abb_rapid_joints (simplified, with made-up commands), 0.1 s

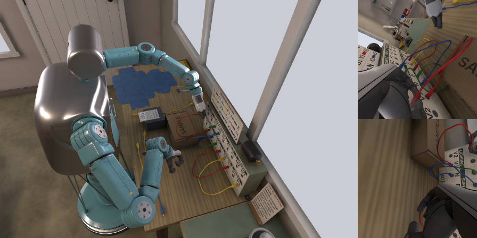R joints 40 55 -60 134 22 -84 18, 402 -242 822, 11 -48 -87, 76 61 -24, 13, tips 18 27 107, 17 67 108, 6 44 74. L joints 96 16 -101 66 110 -41 -53, 611 0 903, 28 0 -96, -3 100 0, 1, tips 15 -35 106, 19 -57 108, 7 -45 63. Torso joints 273. Base. Camera 216 -792 1800, 22 65 -73, 96 -28 3
T_ROB_R: MoveAbsJ [40.3,55.0,-60.1,134.4,22.4,-84.2,18.3], v10, fine, tool0;
T_ROB_R: g_MoveTo 13.5;
T_ROB_R: Set_thumb [17.6,26.8,106.7];
T_ROB_R: Set_index [17.2,67.0,107.6];
T_ROB_R: Set_middle [6.2,43.5,73.9];
T_ROB_L: MoveAbsJ [96.0,15.8,-101.1,66.0,110.2,-40.9,-53.3], v10, fine, tool0;
T_ROB_L: g_MoveTo 1.3;
T_ROB_L: Set_thumb [15.5,-34.9,105.7];
T_ROB_L: Set_index [18.6,-57.3,108.1];
T_ROB_L: Set_middle [6.6,-45.1,62.5];
Set_torso [273.1];
Set_base [0.0,0.0,0.0];

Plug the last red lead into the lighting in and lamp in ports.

T_ROB_R: Set_thumb [17.1,26.2,107.3];
T_ROB_R: Set_middle [6.2,43.6,74.1];
T_ROB_L: MoveAbsJ [97.5,17.3,-104.1,71.0,104.8,-35.4,-48.3], v200, fine, tool0;
T_ROB_L: g_MoveTo 0.2;
T_ROB_L: Set_thumb [16.8,-39.8,104.0];
T_ROB_L: Set_index [19.6,-52.1,105.8];
